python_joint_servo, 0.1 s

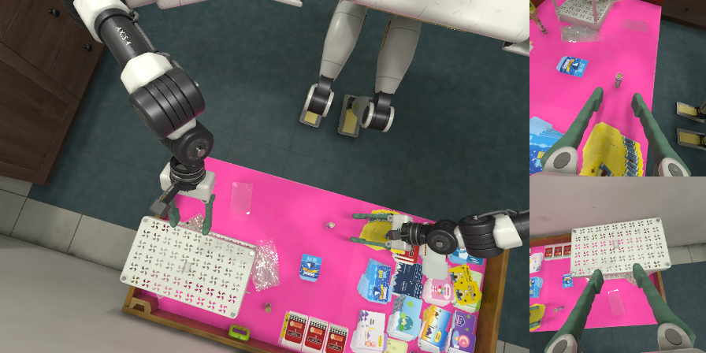R joints 146 53 -92 111 -74 -19 -37, 734 -340 377, 57 2 -82, 4 -100 0, 60. L joints 120 42 -116 97 -18 9 -121, 610 115 98, 10 -70 -71, -99 -13 -1, 58. Torso joints 156. Camera 709 -170 1080, -18 -5 -98, -28 96 0
right.servo_j([2.545, 0.923, -1.614, 1.934, -1.295, -0.327, -0.639])
right.gripper.move(0.060)
left.servo_j([2.090, 0.732, -2.018, 1.700, -0.309, 0.155, -2.107])
left.gripper.move(0.058)
torso.move(0.156)

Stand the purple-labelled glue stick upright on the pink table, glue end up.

right.servo_j([2.546, 0.922, -1.614, 1.933, -1.296, -0.327, -0.638])
left.servo_j([2.118, 0.771, -2.016, 1.728, -0.332, 0.179, -2.109])
